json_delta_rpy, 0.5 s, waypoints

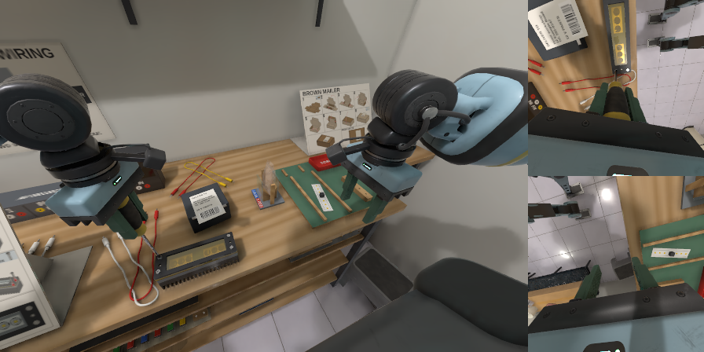R 354 -302 191, 0 0 -100, 100 -1 0, 55. L 465 123 195, 0 0 -100, -94 34 0, 29. Base. Head -21 39. Camera 193 -31 472, 72 -28 -63, -36 -93 0

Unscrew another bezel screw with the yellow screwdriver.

{"right": {"position": {"x": 0.2, "y": 0.0, "z": 0.1}}, "left": {"position": {"x": -0.6, "y": 2.1, "z": 7.3}, "rotation": {"roll": 0.0, "pitch": -0.2, "yaw": -56.5}, "grip": 0.00}}
